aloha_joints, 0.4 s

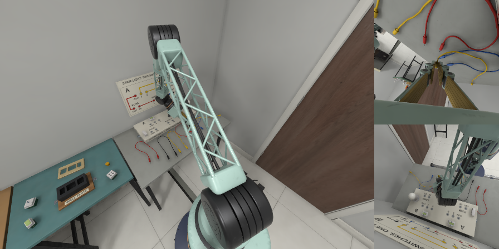R joints 18 60 95 -37 66 -36, 600 -379 881, -63 -38 -67, 65 -74 -20, 11. Torso joints 197. Base. Camera 43 157 1631, 55 -47 -69, -65 -76 0
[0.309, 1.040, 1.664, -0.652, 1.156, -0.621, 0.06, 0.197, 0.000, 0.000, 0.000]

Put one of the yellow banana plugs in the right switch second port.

[0.270, 0.863, 1.855, -0.520, 0.841, -0.497, 0.00, 0.197, 0.000, 0.000, 0.000]
